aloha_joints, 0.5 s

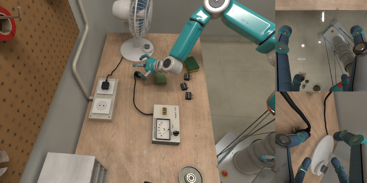R joints 83 103 -116 105 -142 69 -13, 362 -734 96, 17 -80 -57, -61 -54 58, 64, tips 0 -40 123, 38 0 123, 0 38 123, -38 0 123. L joints 111 20 -71 74 -72 96 -11, 416 -49 258, 0 0 -100, 0 -100 0, 126, tips 0 73 123, 73 0 123, 0 -73 123, -73 0 123. Torso joints 465. Camera 753 -241 814, -32 -45 -83, -77 64 -4
[1.929, 0.344, -1.248, 1.296, -1.250, 1.679, -0.187, 1.00, 0.000, 0.073, 0.123, 0.073, 0.000, 0.123, 0.000, -0.073, 0.123, -0.073, 0.000, 0.123, 1.449, 1.792, -2.032, 1.830, -2.482, 1.205, -0.219, 0.51, 0.000, -0.040, 0.123, 0.038, 0.000, 0.123, 0.000, 0.038, 0.123, -0.038, 0.000, 0.123, 0.465]

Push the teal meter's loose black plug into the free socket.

[1.929, 0.344, -1.248, 1.297, -1.250, 1.679, -0.187, 1.00, 0.000, 0.073, 0.123, 0.073, 0.000, 0.123, 0.000, -0.073, 0.123, -0.073, 0.000, 0.123, 1.378, 1.787, -2.032, 1.748, -2.467, 1.161, 0.043, 0.56, 0.000, -0.042, 0.123, 0.042, 0.000, 0.123, 0.000, 0.042, 0.123, -0.041, 0.000, 0.123, 0.465]
